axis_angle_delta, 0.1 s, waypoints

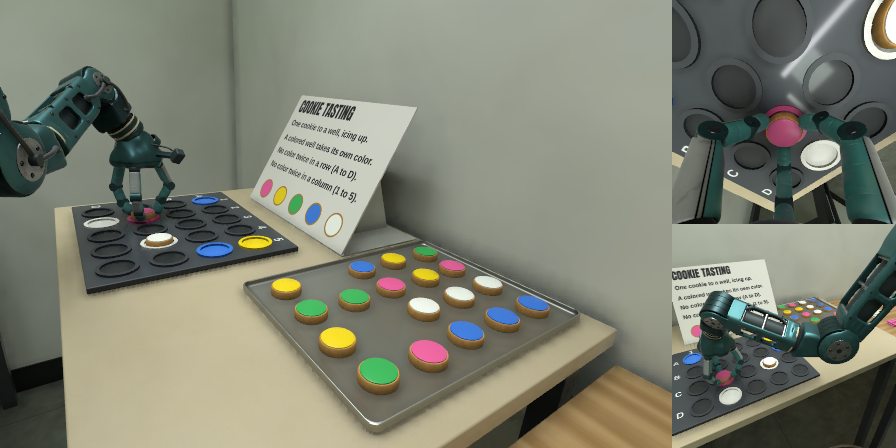R 409 324 31, 0 0 -100, -100 -5 0, 40, tips 0 -29 152, 24 14 151, -24 14 151. Base. Camera 140 -502 296, 67 66 -33, 72 -70 5

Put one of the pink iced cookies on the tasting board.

position: 0.0 0.0 -0.1; rotation: -0.36 -0.44 -0.82 0.5; gripper: 2.5; thumb: 0.0 0.2 -0.1; index: -0.2 -0.2 -0.1; middle: 0.2 -0.1 -0.1
base: 0.0 0.0 0.0
